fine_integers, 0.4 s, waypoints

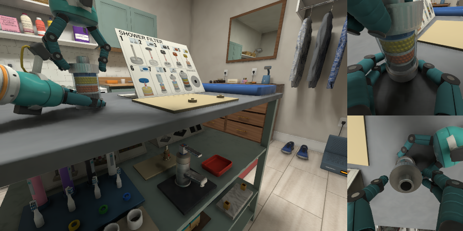R 591 -62 988, 0 0 -100, -32 95 0, 68, tips 0 -43 145, 12 42 147, -12 42 147. L 583 -61 898, 62 -72 -30, -78 -62 -12, 60, tips 0 32 145, 12 -48 147, -12 -41 149. Base. Head -33 15. Camera 173 -51 953, 81 -53 -26, -55 -84 0
59150,-6153,98794,-5020,31004,22,6789,0,-4307,14531,1152,4179,14670,-1152,4206,14653,58305,-6086,89836,19714,-10638,15348,5974,0,3218,14483,1151,-4804,14696,-1152,-4129,14902,0,0,0,-5785,2618

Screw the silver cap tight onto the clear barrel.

59237,-6102,98820,-18059,25635,-49,6844,0,-4389,14531,1151,4147,14674,-1151,4169,14652,58288,-6067,89878,19714,-10618,15338,4519,0,1412,13995,1151,-4840,14695,-1152,-1482,14467,1,-1,0,-5761,2619
